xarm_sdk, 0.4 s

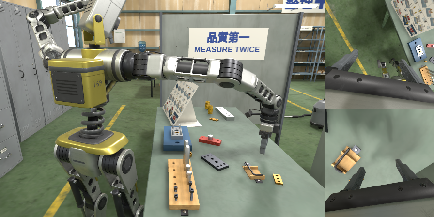R 269 -685 73, 0 0 -100, 99 -17 0, 82. L 395 209 520, 28 -9 -96, -30 -96 0, 110. Base. Camera -663 -571 509, 89 35 -30, 37 -93 0
right.set_servo_cartesian([269.2, -684.8, 72.9, 179.9, -0.1, 80.3])
right.set_gripper_position(636)
left.set_servo_cartesian([395.2, 209.4, 520.0, 179.7, -16.9, -17.2])
left.set_gripper_position(850)
base.move(0.0, 0.0, 0.0)

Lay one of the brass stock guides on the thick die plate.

right.set_servo_cartesian([188.9, -715.9, 58.3, 180.1, 0.2, 91.5])
left.set_servo_cartesian([395.1, 209.4, 520.1, 179.7, -16.9, -17.2])
